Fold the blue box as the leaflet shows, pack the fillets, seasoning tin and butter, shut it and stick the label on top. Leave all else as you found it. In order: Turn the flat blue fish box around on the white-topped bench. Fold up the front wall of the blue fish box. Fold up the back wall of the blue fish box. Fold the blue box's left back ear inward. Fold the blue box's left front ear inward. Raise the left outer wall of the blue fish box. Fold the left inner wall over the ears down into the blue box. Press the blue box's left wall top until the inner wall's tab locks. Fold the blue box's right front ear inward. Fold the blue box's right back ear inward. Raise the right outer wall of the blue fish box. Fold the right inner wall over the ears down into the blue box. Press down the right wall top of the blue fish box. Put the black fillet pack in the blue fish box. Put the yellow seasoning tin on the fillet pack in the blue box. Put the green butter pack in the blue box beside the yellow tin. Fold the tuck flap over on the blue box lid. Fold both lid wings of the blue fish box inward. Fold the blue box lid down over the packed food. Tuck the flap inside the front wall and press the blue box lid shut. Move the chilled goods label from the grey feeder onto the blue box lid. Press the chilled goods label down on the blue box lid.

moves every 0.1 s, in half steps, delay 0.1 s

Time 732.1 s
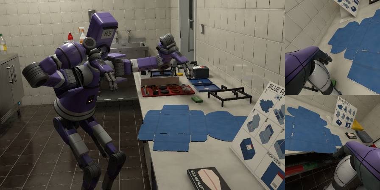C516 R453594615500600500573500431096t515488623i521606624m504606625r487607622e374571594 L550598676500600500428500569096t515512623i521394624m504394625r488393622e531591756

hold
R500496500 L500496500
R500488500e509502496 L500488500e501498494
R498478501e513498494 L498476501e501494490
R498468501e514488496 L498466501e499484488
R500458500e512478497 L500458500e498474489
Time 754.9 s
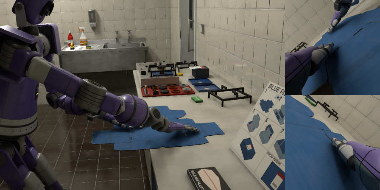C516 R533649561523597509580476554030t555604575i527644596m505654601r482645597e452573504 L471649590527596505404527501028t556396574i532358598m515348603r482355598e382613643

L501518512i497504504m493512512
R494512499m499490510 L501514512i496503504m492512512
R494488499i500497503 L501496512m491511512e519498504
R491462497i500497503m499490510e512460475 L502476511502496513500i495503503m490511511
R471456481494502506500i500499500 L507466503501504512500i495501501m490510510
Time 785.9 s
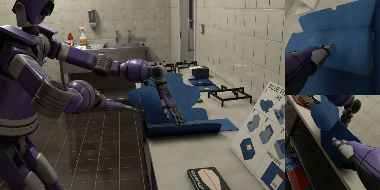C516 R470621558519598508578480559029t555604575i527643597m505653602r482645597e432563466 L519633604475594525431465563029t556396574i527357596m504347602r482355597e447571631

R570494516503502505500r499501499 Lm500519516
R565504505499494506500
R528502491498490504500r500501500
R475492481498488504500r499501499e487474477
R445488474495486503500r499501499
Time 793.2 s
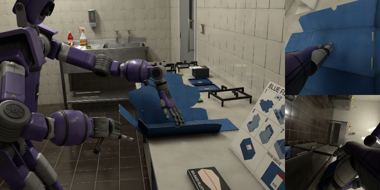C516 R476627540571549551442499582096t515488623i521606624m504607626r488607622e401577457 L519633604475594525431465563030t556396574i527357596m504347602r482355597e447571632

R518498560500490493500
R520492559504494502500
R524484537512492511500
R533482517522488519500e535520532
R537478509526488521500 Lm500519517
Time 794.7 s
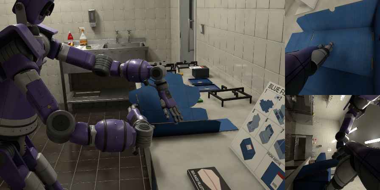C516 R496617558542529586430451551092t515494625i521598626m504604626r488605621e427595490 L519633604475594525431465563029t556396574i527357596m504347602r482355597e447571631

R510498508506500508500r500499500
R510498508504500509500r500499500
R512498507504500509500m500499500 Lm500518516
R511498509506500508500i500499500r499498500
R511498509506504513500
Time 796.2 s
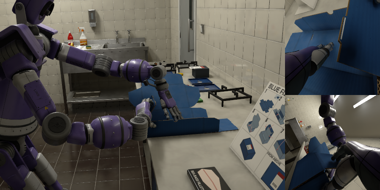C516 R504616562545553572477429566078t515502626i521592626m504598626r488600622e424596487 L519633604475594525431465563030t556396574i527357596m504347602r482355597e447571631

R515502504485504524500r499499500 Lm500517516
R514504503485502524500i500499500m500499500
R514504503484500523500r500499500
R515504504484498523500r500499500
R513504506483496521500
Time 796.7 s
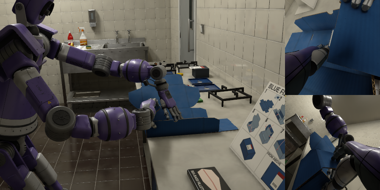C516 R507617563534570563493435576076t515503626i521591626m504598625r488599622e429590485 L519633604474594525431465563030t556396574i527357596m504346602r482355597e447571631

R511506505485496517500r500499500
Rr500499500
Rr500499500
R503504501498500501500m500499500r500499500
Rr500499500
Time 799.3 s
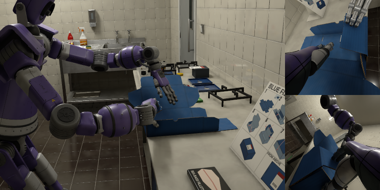C516 R508618566539570560484441579075t515503626i521592626m504596625r488594622e432589486 L512610621480596520431471566028t556396574i527357596m505349605r482355597e439569656

L396470516495498496500m500499498
Ri500496500m500499500 L390474508494496499500m500499499
L389476506494496499500
Rm500498500 L389482506494496499500e419488566
L389494506495496496500
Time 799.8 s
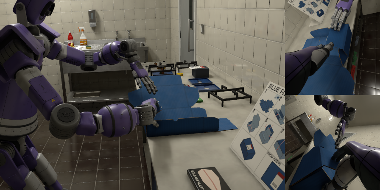C516 R508618566539570560484441579075t515504626i521591625m504596625r488594622e432589486 L486601626485598515429478567030t556396574i527357596m505347602r482355597e420572676

L389514506494494494500
L388534502491494494500
L393544501490494492500
L411556499489492491500
Rt500502499 L434578498489486488500
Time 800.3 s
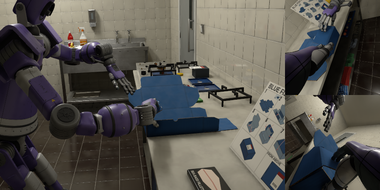C516 R508618566539570560484441579074t515504626i521591625m504595625r488594622e432589486 L458605628491599509424487564030t556396574i527357596m505347602r482355597e393565691

R501502502500500500500 L462598494488484486500
Rt500503500i500496500m500498500 L487608494487482484500
Rt501504500i500494500m500497500 L514604493487478484500
Rt501505500m500496500 L542590491490476485500
L570574487492476484500
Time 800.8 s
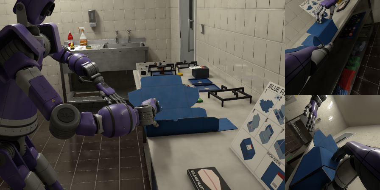C516 R508618566539570560484441579073t515504625i521590625m504594625r488594622e432589486 L450629626503600498415503552030t556396574i527357596m505347602r482355597e379564693

Ri500495500 L593552484494476484500
Rt500506500i500494500m500497500 L599534480496476486500
R500502500t500504500i500495500r500501500 L592522475496478491500
Rt500502500i500497500m500498500 L574516470498482494500
Rt501500500 L563512465501484497500
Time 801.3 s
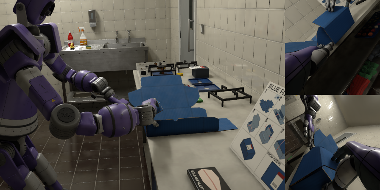C516 R508618566539570560484441579068t515506625i521587625m504591625r488595622e432589486 L471642621515599494407516533030t556396574i527357596m505347602r482355597e383589679

Rt501498500i500499500r500501499 L544508469502486499500
Rt500498500 L522502483i501499500
Rm500499500
Rt499499500i500501500r500499500
Rt500499500
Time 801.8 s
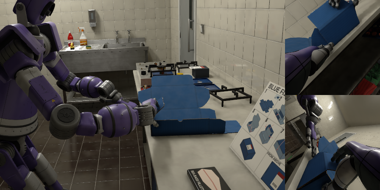C516 R508618566539570560484441579068t515505625i521586625m504592625r488596621e431589486 L481643615516599496405517524030t556396574i527356596m504347603r482355597e390598669

hold
Rt500499500 Li500500499
Rt500498499i500505500r500497500 L497500499
Rt500497499m500501500r500498500 Li499500500
Rt500498500
Ri500502500r500499500 Li500500501
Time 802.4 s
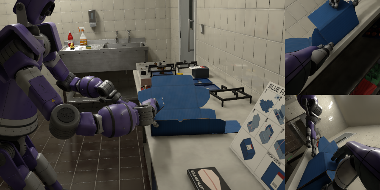C516 R508618566539570560484441579073t515503624i521590625m504592625r488594621e431589486 L481643615517599496405517525030t556396574i527356596m504347602r482355597e390598669

Rr500498500
L501502502500502500500
L508506523500510500500
L521508546500518500500
Rr499497501 L536506543500514500500
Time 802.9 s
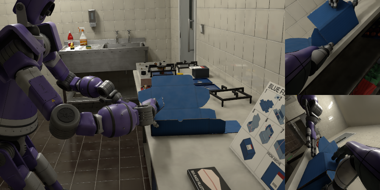C516 R508618566539570560484441579075t515502624i521592625m504592625r488594621e431589486 L481644617516599495405517527030t556396574i527356597m504347602r482355597e390596671

L548502521
L552500502
L549498498
L534488490498500497500i500502502
L516478480499502496500i500502502
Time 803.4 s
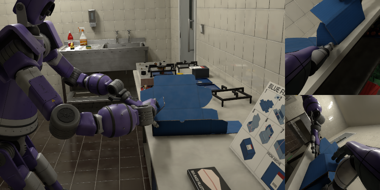C516 R508618566539570560484441579076t515502624i521592625m504592625r487592622e431589486 L492645622516599494407517533030t556396574i527357598m504347602r482355597e399593672

Rr501499500 L503474469499504496500
L500476467499506496500i501499498e509498496
L498480465498506497500
L498482468499508498500i502497496
L497482466499510498500i503496494
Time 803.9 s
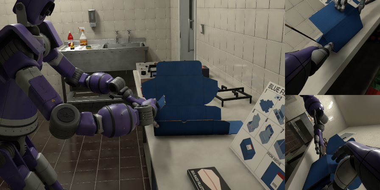C516 R508618566539570560484441579077t514500624i521592625m504592625r488592622e431589486 L495639616519598493409520536028t556396574i525360600m504347602r482355597e401593670

Rt501503500r500500499 L498480465499510498500i504495493
L500484464500512500500i505495494
Rt502505500 L501488466500516500500i506495494
L502492474i506495494
Rt503508501r499500501 Li509496496
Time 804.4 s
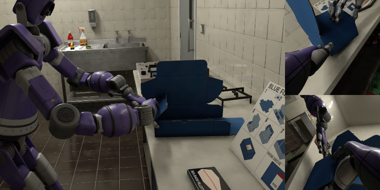C516 R508618565539571559484442580080t514497624i521592625m504592625r488592621e431589486 L494635608518598491412520542029t556396574i518357596m504347602r482355597e405593668

Li512496497
Rt502510501 Li513496497
Rt503511501 Li515497498
Rt503512501 L495500489i516498498
R493502507503494501500t503513501 L484506487502504499500i517498497
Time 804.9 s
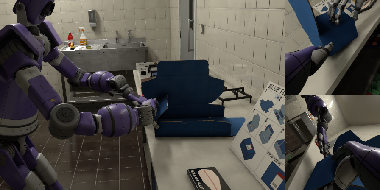C516 R508618565539571559484442580080t514497624i521592625m504592625r487593622e431589486 L495635607518598490412520542030t556396574i517356596m503347602r482355597e405593668

R487502506503490501500r500499500 L472512483502500499500i518498497
R484502506503488501500t503514501 L465516480502498499500i519498497
R483500507503488501500t503515501 L464516478502498499500i520499498
R482500509503486501500 L464516478503498498500i521499498
R482502509503486501500t504516501 L463514477504498499500i521500498
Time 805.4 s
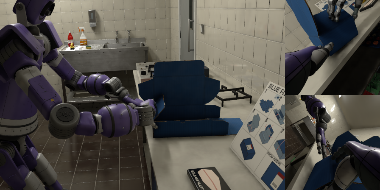C516 R505618564536571561479443579079t514498624i521592625m504592625r487593622e431588485 L489637606519598491409521536030t556396574i519356595m504347602r482355597e400597666

R482502509504486502500t504517501 L465514475503498501500i522499497
R482502509504486502500t504518501 L467512476502500499500i522499496
L480506480502504499500i523497494
Rt504519501 L490502485i524497494
Li525498494
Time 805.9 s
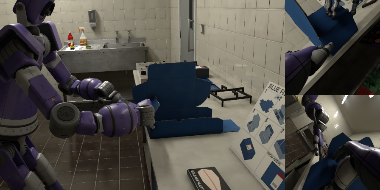C516 R502618564530571563472443577079t514498624i521592625m504592625r487592622e432588485 L482641604519598493406521527029t556396574i521358598m504347602r482355597e393602663

Rt504520501 Li525498494
R497502514504500502500t504521501 Li526499494
R501504516502510506500 Li527499493
R506506520499522510500t504522501r500501500 Li527499492
R509508521498528511500t505523501
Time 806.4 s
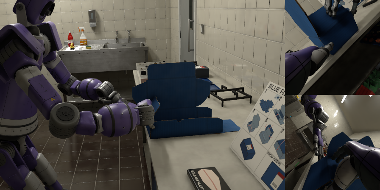C516 R502618564531572562475443579079t514498624i521592625m504592625r488592622e431588484 L482641604519598493406520526029t556396574i522358598m504347602r482355597e393602663

R509510521499530513500 Li527498491
R510512519499530513500t506523501r499499500e498494489 Li527498491
R512514518497530514500t507523501r499498500e502488489 Li527498491
R512516518497530514500t509523501m499498501r500499500 L497498485503512498500i527498490
R512516518499528513500m499497501 L496498486i527498490
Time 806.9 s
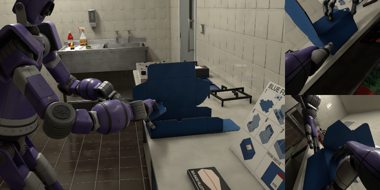C516 R506619565539579547503447585077t511501624i521592625m505595625r487593621e429585479 L482641604519598493406520526029t556396574i522357598m504347602r482355597e393602663

R509514511497516509500t511521501m499496501 L493498497i527498490
R505512504494504506500t512520501 L492498513i527498489
R503512498493496504500t513519500m499496500 L491498523i527499489
R501512494495494503500t513517500i500498501m500496500 L485496524i521500491
R501510497497496502500t512513500i500496501 L459488518504512502500i515499491
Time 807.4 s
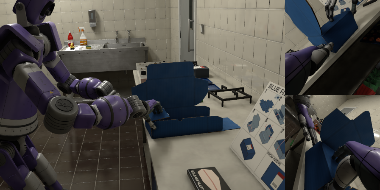C516 R508621563539584537516454587071t513508625i521595625m504593626r487593621e432580477 L481641607519598493406521527030t556396574i536356594m504347602r482355597e391600666

Rt510509500m500496500 L430478513506512508500i508499495
Rt508506500i499493501m500496500 L414474511505512511500i500499499e468456553
Rt505501500 L412472513505510511500i497499501
Rt502496500i499493501 L412474513506508513500i491500505
Rt501494500m501501500 L412474513506508513500i485501507
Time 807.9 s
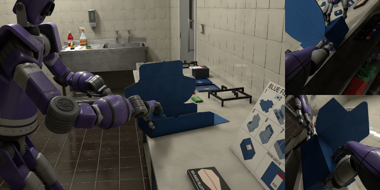C516 R508621563538585537515455588061t521516625i521594625m503589625r487593621e433580477 L464636611513599495407514535031t556396574i545355588m504347602r482355597e383591677

Rt500492500i500493501m501503500 L414474511506508513500i485503508
Rt498492499i500493500 L420476510505506511500i490501504
Rt495492499m500502500 L450484507503502508500i495501502
Rt494494499
hold
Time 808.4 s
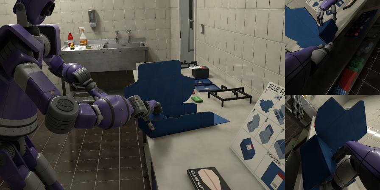C516 R508621563538585537515455588071t520506625i521591625m504592625r487593621e433580477 L444629614504600499408504540030t556396574i528356596m504347602r482355597e375580686

Rt497498500
Ri500496501
Li499500501
Ri501497501 Lt510507505i498505506m500502503r500501501
Ri501497500 Lt522532521i497516516m500511510r501506506
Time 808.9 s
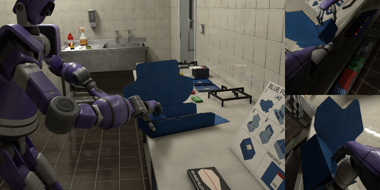C516 R508622563538585537515455588075t515501625i521591626m504592625r487593621e433580477 L444629614503600499408504540030t556396574i527356597m504347602r482355597e376580686

Lt514562539i496526521m500525518r502515513
Lt481586546i496532521m500539519r504524517
Ri500497500 Lt443588532i497523513m500534512r504531518
Lt446561514i498513507m499523506
Ri500498500 Lt468532500i499505502r501514506
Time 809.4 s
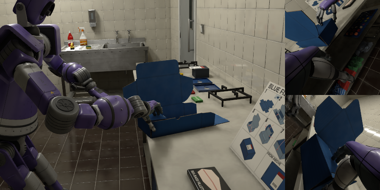C516 R508622563538585537515455588075t515501625i521591625m504592625r487593621e433580477 L444629614503600499408504540087t540492626i522391623m505388624r487384618e376580686

Lt488512497
L502502496t494498500i500503501m500504500r500505501
L518506481501488490500t495490501i500506501m500509500r500509501
L535510462500476481500t497489501i500511500m500512500r500513500
L536506450499468477500t499488500m500512500r500512500
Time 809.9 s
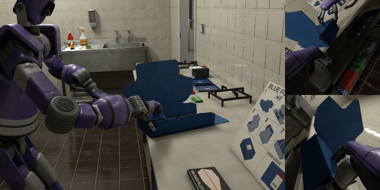C516 R508622563538585537515455588075t515501625i521591625m504592625r487593621e433580477 L446630612508600499407508535089t516504625i521402626m504399625r487398622e376583684

Ri500498501 L528496445501468476500t499490500m500512500r500512500
L517484446501468476500t500490500i500506499m500512500r500512500
L508476444501468476500t500496500i500510500m500506500r500505500e484570400
L502466448500468474500t500497500i500505500m500505500r500505500e484556403
L501460454501468473500t500498500i500505500m500503500r500503500
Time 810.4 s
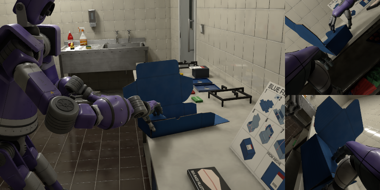C516 R508622563538585537515455588075t515501625i521592626m504592625r487593621e433580477 L452627598528596504404528507061t515491625i521415625m504415625r487414622e372605660

L505464456501468476500
L511472455501468476500t500502500i500501500m500501500
L517478453501468476500t500494500i500504500m500503500
L525478450502470477500t500500499i500501500m500501500
Ri501498500 L543468445499472484500t500496500i500503500m500502500e547514397
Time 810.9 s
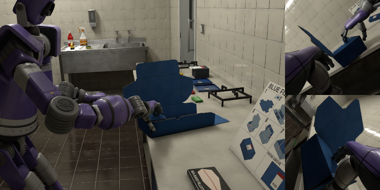C516 R508622563538585537515455588075t515501625i521592626m504592625r487593621e433580477 L455619586546588514415548480055t515488625i521419625m504419625r487417622e369615634

L563460444496476493500t500501500i500499500m500499500e590506407
L586452453491486508500e617494415
Ri500498500 L598452466490496521500e636478437
L602466490487500530500e644466474
L601482512485500536500e640456505
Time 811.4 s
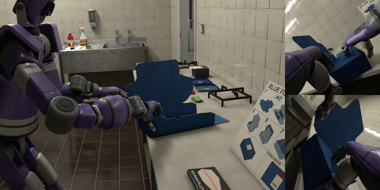C516 R508622563538585537515455588076t515501625i521592625m504592625r487593621e433580477 L474608575540590516416543466054t515488625i521419625m504418625r487418622e391615611

L596498530485500539500e621452523
L587508534484502537500e599452530
L568532530484502534500e568464530
L548554521485500529500e533480517
L532564515490500521500
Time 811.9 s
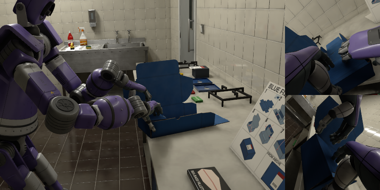C516 R508622563538585537515455588076t515501625i521592625m504592625r487593621e432580477 L495612581508600504408509463055t515488625i521419625m504418625r487418622e420604615

L519562507493500512500
L512562507
Ri500501500 L508562504t500497500i500503500m500502501r500503500
L504544502t500492499i500508500m500500501r500508500
L499524498t500488500i500512500r500512500
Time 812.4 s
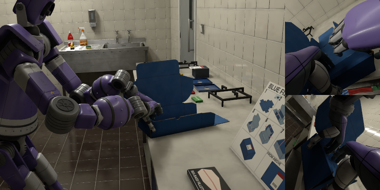C516 R508622563538585536515456588075t515501625i521591626m504592625r487593621e433580477 L499627582500600500407500462053t515487625i521420625m504419625r487419622e420604616

Ri500501500 L496512498500500500500t500489500i500498500m500499500r500512500
L494512499t500495499i500503499m500503499r500503500
L497512499t500495499i500503499m500504499
L497512499t501492498i500508499m500507499r500502499
L497512499t501492499r500502500
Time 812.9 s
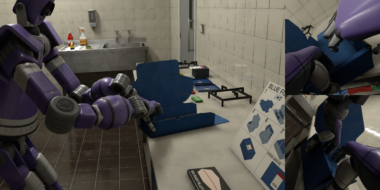C516 R508622563538585536515456588075t515501625i521592626m504592625r487593621e433580477 L498630582500600500407500463040t515479624i521426625m504422625r487427622e418605617

L497512499t501491498i500506499m500504499
L497512499t501490498i500506500m500504500r500502500
L497514499t501489498i500506500
L497514499t501489498i500506499m500503500r500502500
L497512499t500488497i500508498m500504499r500502500
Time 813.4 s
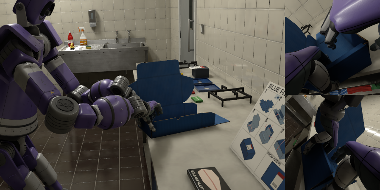C516 R508622563538585536515456588075t515501625i521592626m504592625r487593621e433580477 L497632581500600500407500463027t516472623i521432625m504429625r487431621e417606617

R500498500 L498508501t500488497i500508498m500504499
R502494499 L498506501t501488497i500508498m500504499r500502500
R503494498 L498504501t501489497i500508498r500502500
R502494496 L497502499t501489497i500509498m500503500r501502499
R502496496 L497502499t501488497i500510498m500503500r501503499
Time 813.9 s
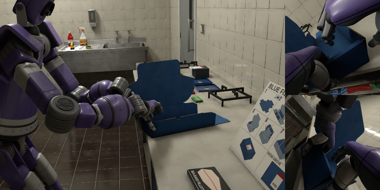C516 R508621563538585536515456588075t515501625i521592626m504592625r487593621e433580477 L496633581500600500407500463016t516465622i521436624m504434623r487434621e416607616

R501494497 L497502499t501487496i499512497m500504499
R501494497 L496502501t501486496i499513497m500505499
R501494497 Lt501484495i499515496m501506499
R502496499 L497502499t501483494i500515495
Lt501481493i500517495m501507498
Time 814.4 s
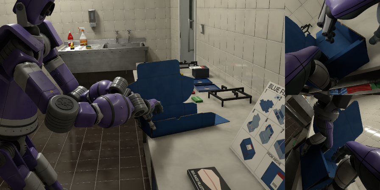C516 R508620562538585536515456588075t515501625i521592626m504592625r487593621e433579476 L496633581500600500407500463014t516464623i521436625m504435624r488435621e415607617

L497504499t502480492i499518494m500508497r500502500
Lt502479491
Lt502477491i499518493m500508497r500502500
Lt502479491i500516494m500506498r500502500
Li500516494r500502500
